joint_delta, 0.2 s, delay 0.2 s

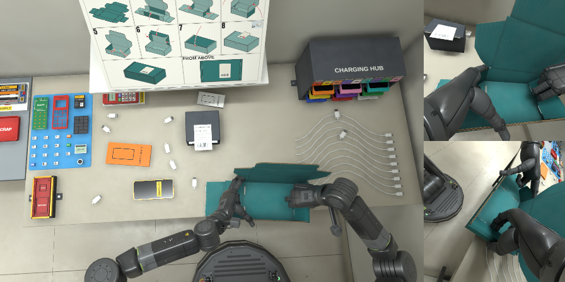R joints 48 37 -37 102 73 -98 -41, 439 -186 864, -2 -26 -97, 6 96 -26, 32, tips 15 24 125, 24 72 125, 6 71 125, -10 41 64, -22 39 57. L joints 67 42 -87 116 28 -41 119, 457 -9 868, -2 -77 -63, -99 -8 14, 96, tips 12 35 110, 26 -136 105, 2 -138 115, -9 -33 67, -20 -34 63. Torso joints 266. Base. Camera 421 124 1984, 22 -1 -98, -6 -100 0

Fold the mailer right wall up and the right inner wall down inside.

R501499499498500500500484t500508499i500498500m500498500r500500497l501501498 L492497498494486507497499t492495502i497511509m502514508r500500500l501500500 B500500500
